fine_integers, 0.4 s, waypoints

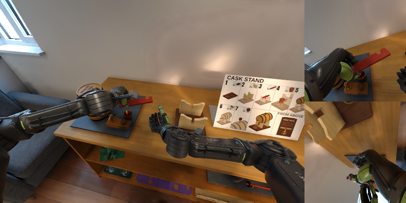R 497 -12 164, 94 29 16, 13 12 -98, 38, tips 15 20 125, 21 73 126, 4 73 125, -13 74 122, -28 76 109. L 528 141 191, 34 -18 -92, -93 -17 -31, 24, tips 14 -26 124, 21 -66 126, 4 -66 125, -13 -65 121, -28 -62 110. Base. Head 2 41. Camera 107 4 571, 75 3 -66, 4 -100 0
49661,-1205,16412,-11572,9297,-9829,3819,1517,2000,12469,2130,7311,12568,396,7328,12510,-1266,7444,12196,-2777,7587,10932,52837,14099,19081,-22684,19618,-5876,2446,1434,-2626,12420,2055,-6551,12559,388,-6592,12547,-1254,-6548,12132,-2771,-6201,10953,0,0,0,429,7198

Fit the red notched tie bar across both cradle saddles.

48265,6548,16581,-12600,5887,-12312,3798,1532,1991,12474,2126,7306,12570,392,7288,12577,-1269,7434,12197,-2771,7572,10932,52862,14203,19029,-22685,19620,-5888,939,1445,-5118,11626,2036,-5110,12131,421,-6057,12392,-1226,-6142,12016,-2779,-6194,10955,1,-2,-2,425,7199
